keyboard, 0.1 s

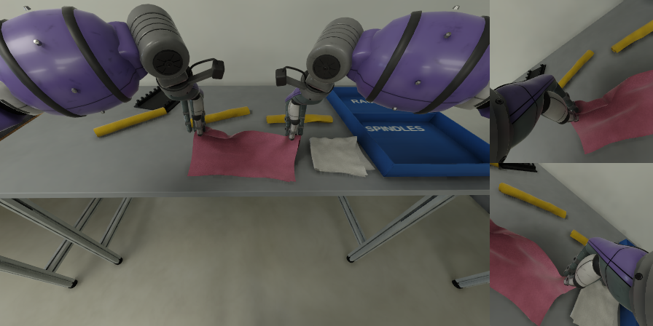R 126 286 394, 0 99 -16, -3 16 99, 0, tips 14 35 126, 22 48 125, 4 48 126, -13 47 122. L -118 267 387, 1 100 -10, 11 -10 -99, 0, tips 15 -36 126, 22 -50 126, 4 -51 126, -13 -47 122. Base. Head 0 46. Camera 1240, 0 72 70, 100 0 0

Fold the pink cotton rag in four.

R> r3 s3 L> r2 s3
